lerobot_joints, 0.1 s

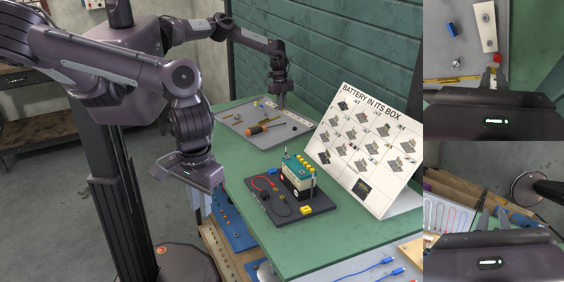R joints 5 131 -14 121 -61 31 62, 355 -429 294, 0 0 -100, -87 50 1, 21. L joints 80 56 -124 41 -49 37 28, 503 571 29, 10 -18 -98, 86 50 0, 12. Torso joints 840. Base. Camera 531 -984 814, -21 83 -52, 98 19 -8
{"right_j1.pos": 5.1, "right_j2.pos": 131.1, "right_j3.pos": -13.8, "right_j4.pos": 120.7, "right_j5.pos": -61.0, "right_j6.pos": 31.3, "right_j7.pos": 61.8, "right_grip.pos": 19, "left_j1.pos": 80.1, "left_j2.pos": 56.0, "left_j3.pos": -123.8, "left_j4.pos": 40.9, "left_j5.pos": -48.9, "left_j6.pos": 36.8, "left_j7.pos": 28.4, "left_grip.pos": 11, "t1.pos": 840.5, "forward.pos": 0.0, "left.pos": 0.0, "turn_left.pos": 0.0}

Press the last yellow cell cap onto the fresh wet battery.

{"right_j1.pos": 5.1, "right_j2.pos": 131.1, "right_j3.pos": -13.8, "right_j4.pos": 120.7, "right_j5.pos": -61.0, "right_j6.pos": 31.3, "right_j7.pos": 61.8, "right_grip.pos": 19, "left_j1.pos": 80.2, "left_j2.pos": 56.2, "left_j3.pos": -123.7, "left_j4.pos": 41.2, "left_j5.pos": -49.0, "left_j6.pos": 36.6, "left_j7.pos": 28.4, "left_grip.pos": 0, "t1.pos": 840.5, "forward.pos": 0.1, "left.pos": -0.1, "turn_left.pos": 0.0}
